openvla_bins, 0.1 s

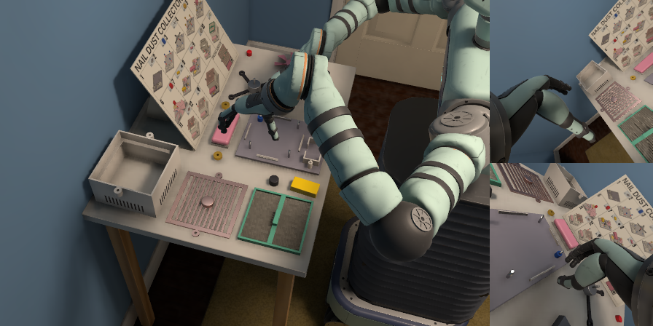R 96 -180 1542, -4 64 77, -99 7 -12, 28, tips 12 19 105, 20 60 106, 5 59 106. L 10 -62 1057, 0 62 78, 96 22 -17, 81, tips 13 10 103, 18 -89 104, 3 -90 105. Base. Camera 1166, 1 -62 -78

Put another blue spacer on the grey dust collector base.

145 122 134 128 129 127 90 128 128 128 128 128 128 128 128 128 128 128 128 128 128 128 255 128 128 128 128 128 128 128 128 128 128 128 128
